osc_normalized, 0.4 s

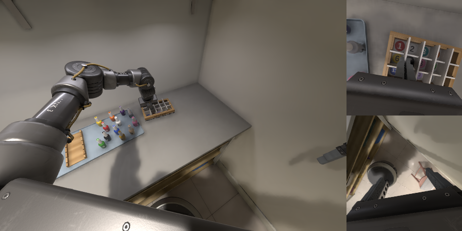R 364 -518 229, 0 0 -100, 0 -100 0, 110. L 678 284 53, 29 19 -94, 53 -85 0, 3. Base. Head 10 48. Camera 128 14 619, 66 12 -74, 17 -98 0

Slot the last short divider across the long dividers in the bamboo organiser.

[0.000, 0.000, 0.000, 0.000, 0.000, 0.000, -1.00, 0.008, 0.001, -0.021, 0.000, 0.000, 0.000, 1.00, 0.000, 0.000, 0.000, 0.000, 0.000]
